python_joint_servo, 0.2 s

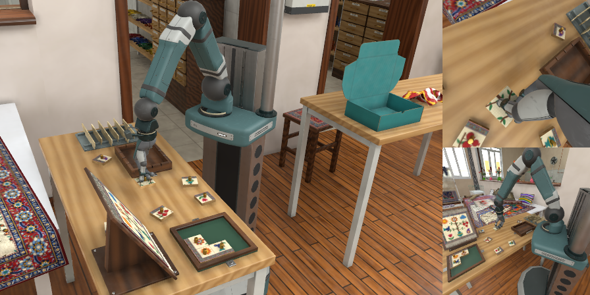R joints -2 24 120 36 108, 494 43 91, 17 58 -80, -22 -77 -60, 0, tips 45 48 119, 20 43 118, 5 41 112. Torso joints 630. Base. Camera 1399 936 864, -74 -49 -46, -58 82 5
arm.servo_j([-0.036, 0.411, 2.098, 0.632, 1.891])
arm.gripper.move(0.000)
arm.move_thumb(0.045, 0.048, 0.119)
arm.move_index(0.020, 0.043, 0.118)
arm.move_middle(0.005, 0.041, 0.112)
torso.move(0.630)
base.move(0.000, 0.000, 0.000)

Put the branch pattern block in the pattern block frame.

arm.servo_j([-0.178, 0.443, 2.047, 0.650, 2.015])
arm.move_thumb(0.043, 0.049, 0.119)
